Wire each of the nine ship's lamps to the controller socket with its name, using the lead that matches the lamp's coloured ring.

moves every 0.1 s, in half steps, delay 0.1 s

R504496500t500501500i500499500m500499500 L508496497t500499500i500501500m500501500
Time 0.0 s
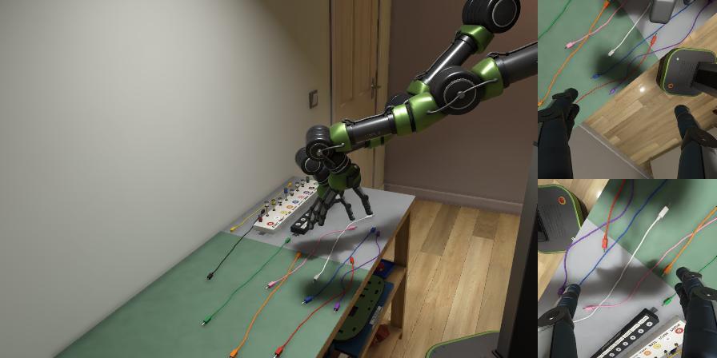C523 R539672558500600500403500477126t500425646i512574647m488574647e602586572 L543643512500600500597500523126t500575645i512426647m488426647e606555494

R495490493494494504500t500509500i500491500m500491500 L496494494506506505500t500491500i500509500m500509500e504506493
R478478482484484510500t500512500i500488500m500488500 L478490487513514513500t500488500i500512500m500512500
R465468476475474514500t500511499i500489499m500489499 L462488479521522521500t500489500i500511500m500511500
R458460472471468517500t500510499i500490499m500490499 L453484472524526528500t500489500i500511500m500511500
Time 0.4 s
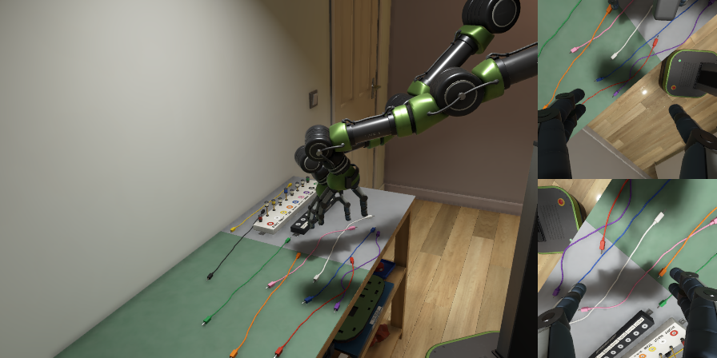C523 R536669556497600493404495471108t500437646i512562647m488562647e602586572 L539643511495600506598504517109t500564646i512438647m488438647e606556493

R458458472471466517500t500511500i500489500m500489500 L453480470525530530500t500489500i500511500m500511500
R459454470470464519500t500512500i500488500m500488500 L455478469523530530500t500489500i500511500m500511500
R462452472472464520500t500512500i500488500m500488500 L459474466521532530500t500489500i500511500m500511500
R465450476472462520500t500512500i500488500m500488500 L462472465519532530500t500489500i500511500m500511500
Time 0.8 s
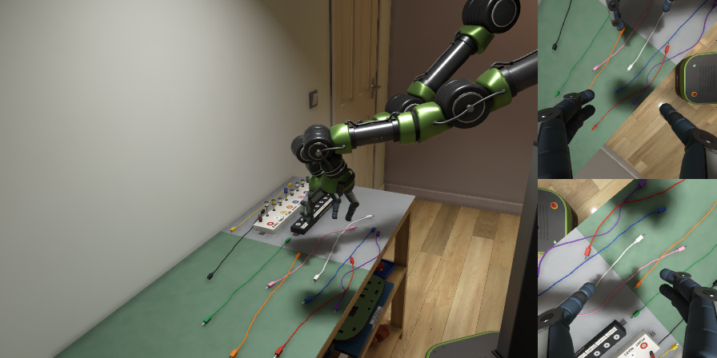C523 R528662550490596475413479455081t500450645i512548647m488548647e602587574 L530640507481596521598519502083t500551646i512451647m488451647e608562487

R468448479475462519500t500512500i500488500m500488500 L466470465518534531500t500489500i500511500m500511500
R471446481477462520500t500512500i500488500m500488500 L469468464516534530500t500489500i500511500m500511500
R474444480479462521500t500512500i500488500m500488500 L472468462513534531500t500489500i500512500m500512500
R476444481480460521500t500512500i500488500m500488500 L476466459512534530500t500488500i500512500m500512500
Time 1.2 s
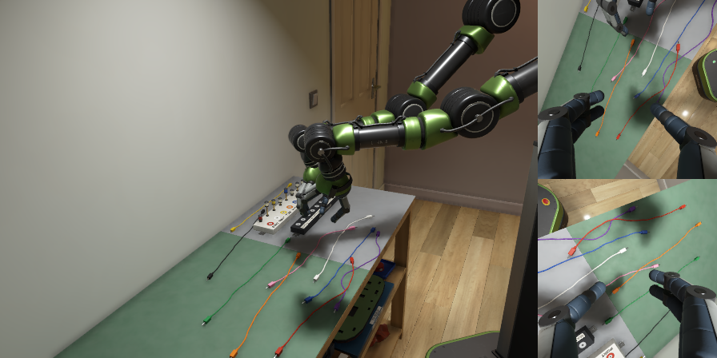C523 R523654547487590459428463441052t500465646i512534647m488534647e603587575 L523635501470589535592536486056t500537646i512464647m488464647e610567482

R479442485482460522500t500512500i500488500m500488500 L481466457512536530500t500488500i500512500m500512500
R481440488482460522500t500512500i500488500m500488500 L487464455509536531500t500487500i500513500m500513500
R484440492485460521500t500506500i500495500m500495500 L492464453507536530500t500487500i500513500m500513500
R486440493487458522500t500508497i500493498m500493498 L495462453505538530500t500494498i500505499m500505499
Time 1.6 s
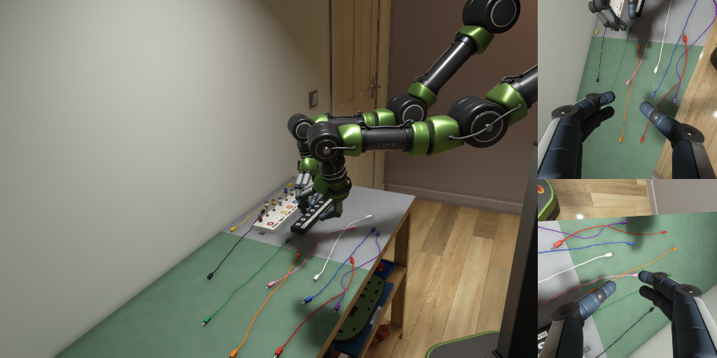C523 R519645544487584447448449431026t500478646i512521647m488521647e603588576 L520629494464581547580553470026t500522646i512479647m488479647e613571477

R489442495488458523500t500504500i500496500m500496500 L497462452503538530500t500485494i500512496m500512496
R491442496488458523500t500507498i500495499m500495499 L503462450501538530500t500495499i500504499m500504499
R494442499491458522500t500515494i500488496m500488496 L508464448499538529500t500489497i500509498m500509498
R496442503493458523500t500502500i500498500m500498500 L513464446497538528500t500506503i500497502m500497502
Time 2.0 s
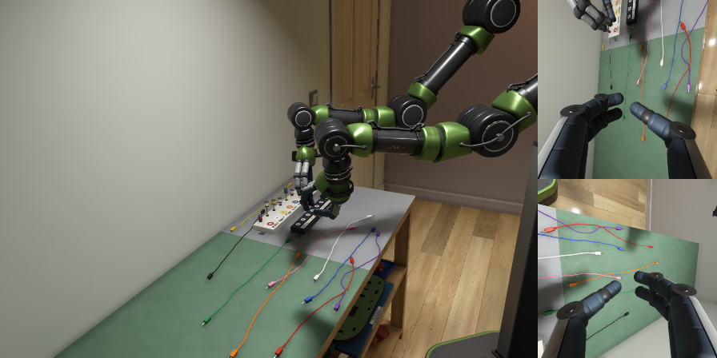C523 R517635543490579439473439425010t500488643i512514645m488514645e604588577 L519623486462574556562565456007t500511643i512487645m488487645e616575472

R497444505495456524500t500507497i500493498m500493498 L516464445496538527500t500506503i500497502m500497502
R501446507495456524500t500493503i500504502m500504502 L521466445493538528500t500507503
R502446510497458523500t500493503i500504502m500504502 L524466443491538527500
R504446511499458524500 L527468442489540526500i500499500m500499500
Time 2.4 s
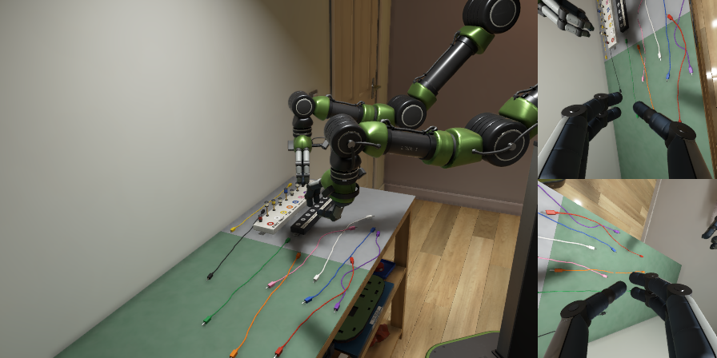C523 R516626544495576435500435424010t500486644i512514646m488514646e604589579 L522617477464570561540571442015t500517646i512485647m488484647e620579468

R504446513501458525500 L532470440487540525500
R505448516503458526500 L535472439486540524500
R506450519504458524500 L540474437482538522500
R507452521505458525500 L541472436480538521500
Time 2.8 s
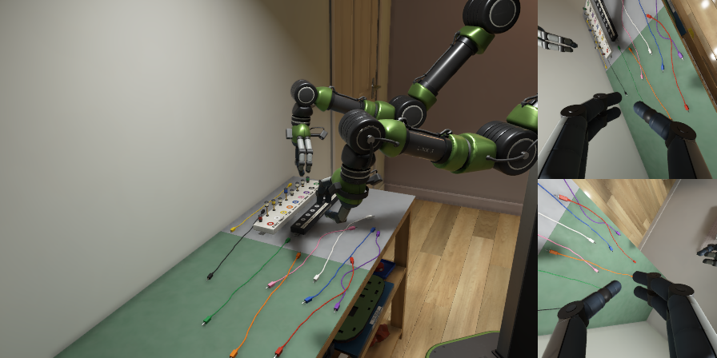C523 R517618547500576436527438426016t500483645i512516646m488516646e604590580 L527613467469571564515570430016t500517646i512484647m488484647e624583464

R506452523508458524500 L546474436479538519500
R507452526510458525500 L548474435479538519500
R507452526512460526500 L551478434478538518500
R508454529512460526500 L552478432476538517500
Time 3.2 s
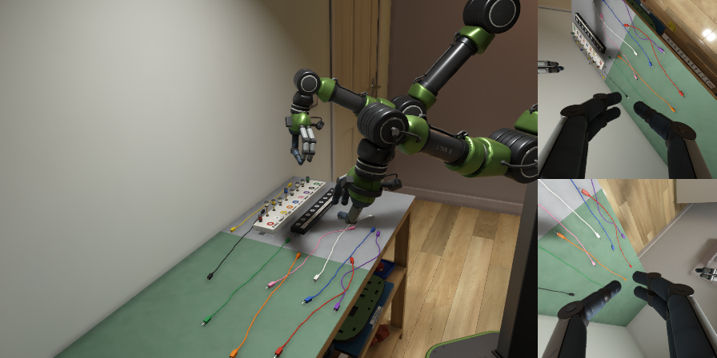C523 R518609552504581441555449434016t500483645i512516646m488516646e605590581 L535609455475576560489560421016t500517646i512484647m488484647e628586460

R508464524510468521500 L555478431472536515500
L557480430470536514500
R504490506 L548484444477528511500
L530490466486518506500
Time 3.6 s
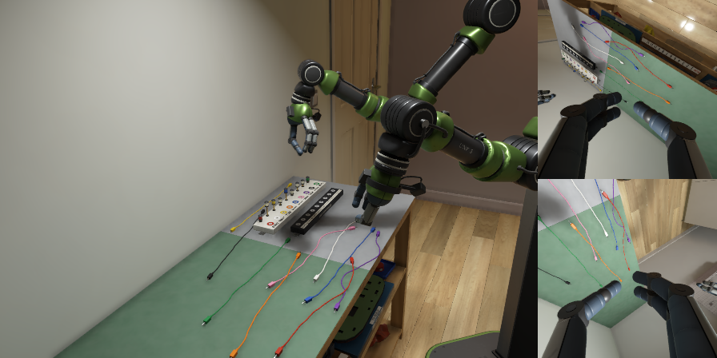C523 R519606554505583444566455439016t500483645i512516646m488516646e605590581 L543606445479582554471547417016t500517646i512484647m488484647e633589457

hold
R502498501 L505496498497502501500
L503498499
hold
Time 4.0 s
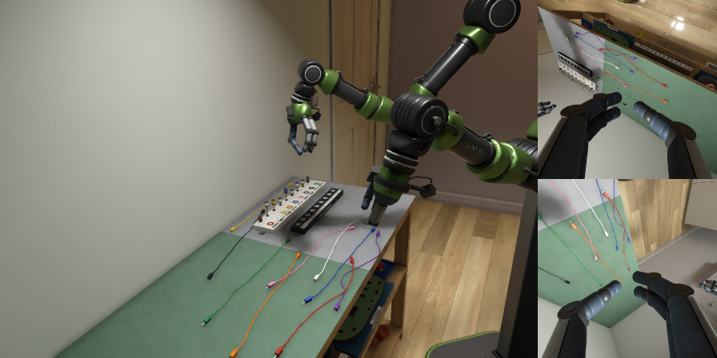C523 R518606554505583444566455439016t500483645i512516646m488516646e605590581 L545606443480583552468545416016t500517646i512484647m488484647e634590457

hold
hold
R506498501 L504496502
R506496501 L505496503
hold
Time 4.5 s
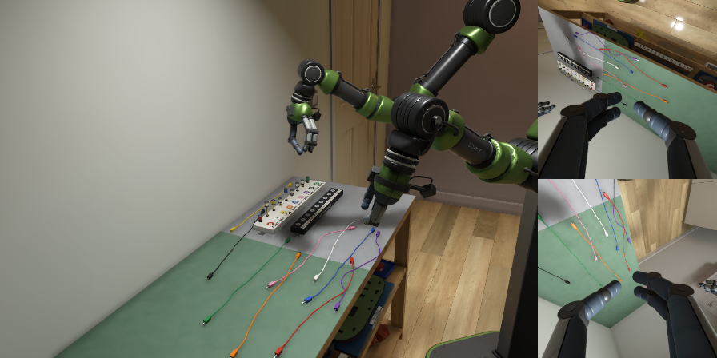C523 R519606554505583444566455439016t500483645i512516646m488516646e605590581 L545605443480583552468544416016t500517646i512484647m488484647e634590457

hold
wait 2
R503502499 L503502499
R503508499e498506499 L503508499e498506499
R503518499e496516498 L503518499e496516498
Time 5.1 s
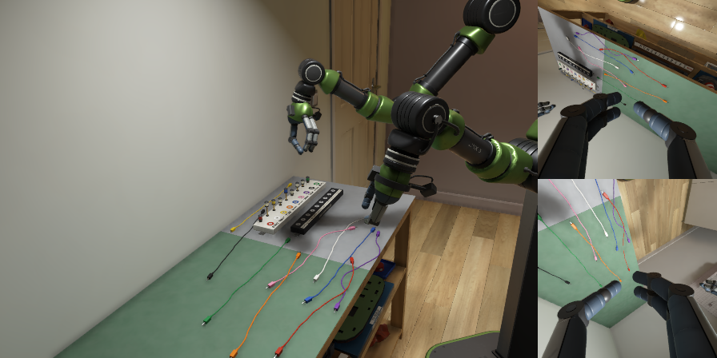C523 R519606554505583444566455439016t500483645i512516646m488516646e605590581 L545606443480583552468544416016t500517646i512484647m488484647e634590457

R504530502e496530498 L502530501e496530498
R502542501e496542500 L502542501e496542498
R502552501e498550499 L502552501e498550499
R502562501e500554500 L502562501e500556500
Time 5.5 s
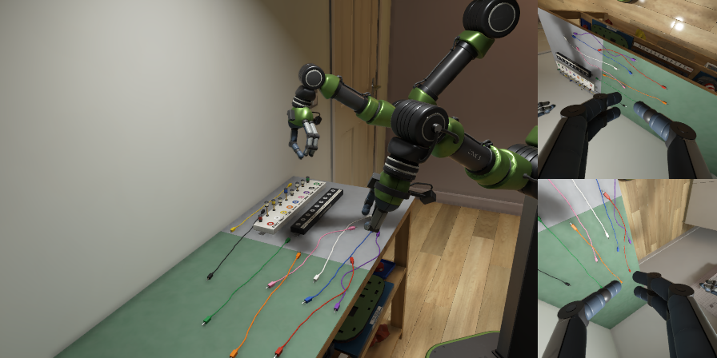C523 R519611554505583444566455439016t500483645i512516646m488516646e605597581 L545611443480583552468544416016t500517646i512484647m488484647e634597457

R502564501e500556500 L504566502e502556501
R504562502e500556500 L504562502e500556500
R504560502e498556499 L504558500e498554499
R504558500e498554499 L503556499e498554499
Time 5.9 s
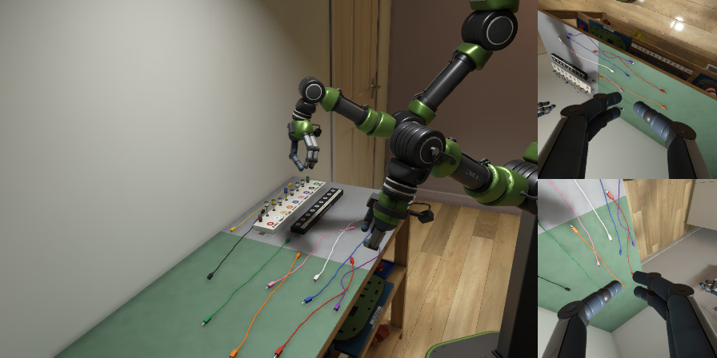C523 R519622554505583444566455439016t500483645i512516646m488516646e606606582 L545622443480583552468544416016t500517646i512484647m488484647e635606457

R503554499e496552498 L503552499e496552498
R503552499e496552498 L502554501e496552498
R502550501e496552500 L502550501e496552498
R502552501e496552498 L504554502e498554499
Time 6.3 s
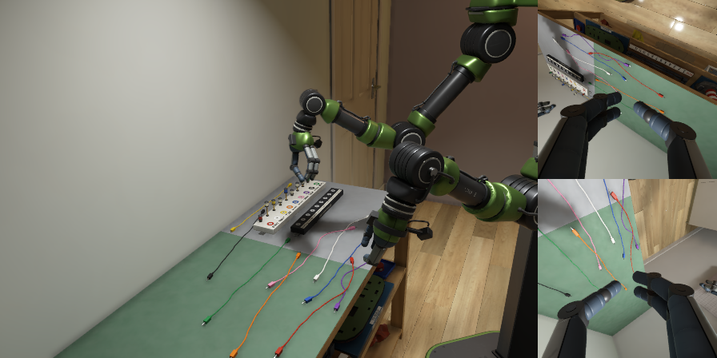C523 R519631554505583444566455439016t500483645i512516646m488516646e606616582 L545631443480583552468544416016t500517646i512484647m488484647e635615457

R502552501e496552500 L504552502e496552498
R502554501e498552499 L504554502e498552499
R502552501e496552498 L502552501e496550498
R502552501e498552499 L502552501e496552498
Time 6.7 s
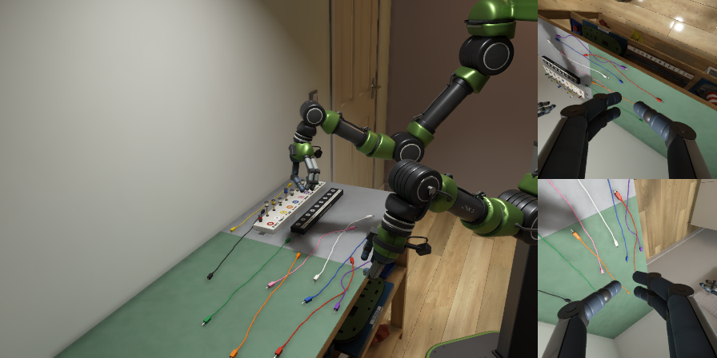C523 R519640554505583444566455439016t500483645i512516646m488516646e606625582 L545640443480583552468544416016t500517646i512484647m488484647e635625457

R502554501e498554499 L502554501e496552498
R503554499e498554499 L502554501e498554499
R503554499e498554499 L503554499e498554499
R504552500e496554498 L503552499e496552498
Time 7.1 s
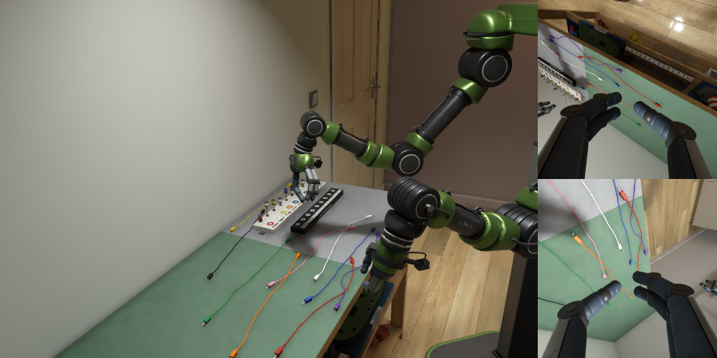C523 R519649554505583444566455439016t500483645i512516646m488516646e606634581 L545649443480583552468544416016t500517646i512484647m488484647e635634457

R504552502e496552498 L503552499e496552498
R502552501e496552498 L502552501e496552498
R502554501e498552499 L502554501e498554499
R502554501e498552499 L502554501e498554499
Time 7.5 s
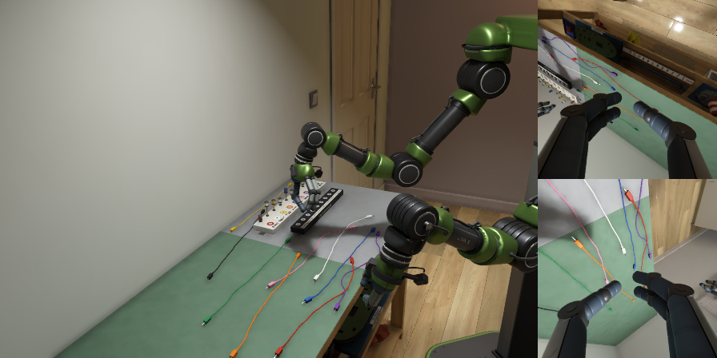C523 R519658554505583444566455439016t500483645i512516646m488516646e606643582 L545658443480583552468544416016t500517646i512484647m488484647e635643457

R502552501e496552498 L502552501e498552499
R502546501e494550499 L502546501e496550498
R502536501e492544498 L502536501e493544496
R502522501e494532499 L502522501e495532497
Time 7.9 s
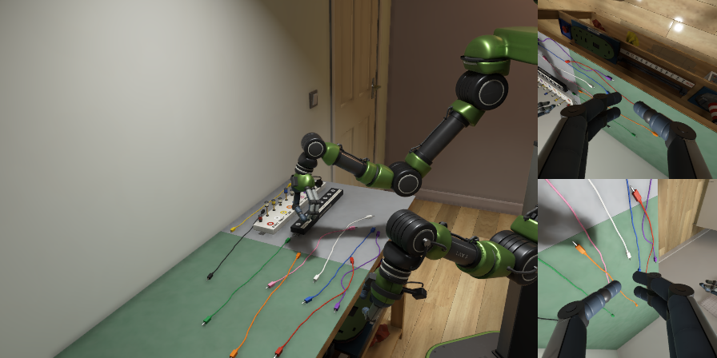C523 R519668554505583444566455439016t500483645i512516646m488516646e605651581 L545667443480583552468545416016t500517646i512484647m488484647e634651457

hold
hold
hold
hold
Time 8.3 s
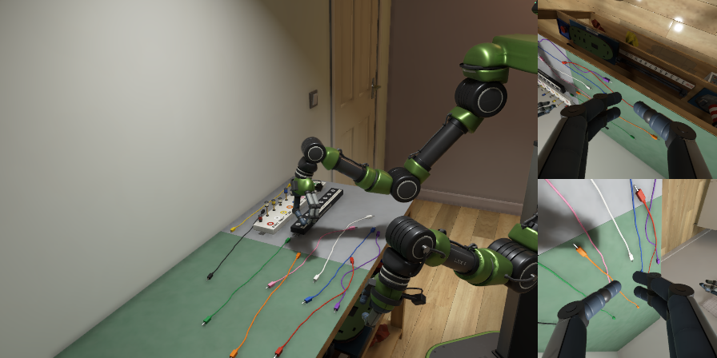C523 R519669554505583444566455439016t500483645i512516646m488516646e605654581 L545669443480583552468544416016t500517646i512484647m488484647e634653457

R503502499 B501499497
B503498488
L502500501 B506496477
B510494465
B513492454
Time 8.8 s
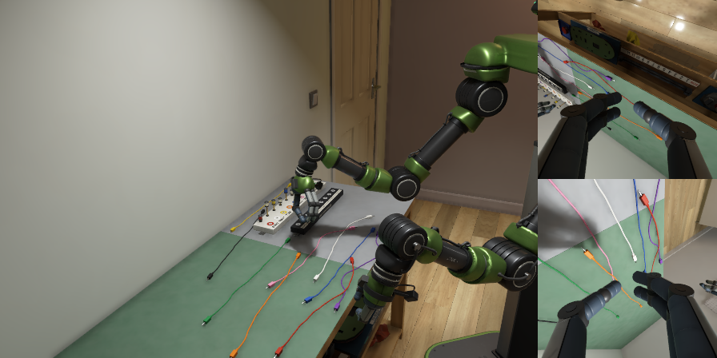C523 R518669563502583444563455436016t500483645i512516647m488516647e605654588 L539669451482583553464545418016t500517646i512484647m488484647e626653462

R500500504 B515490445
B517488437
B519487431
B520486426
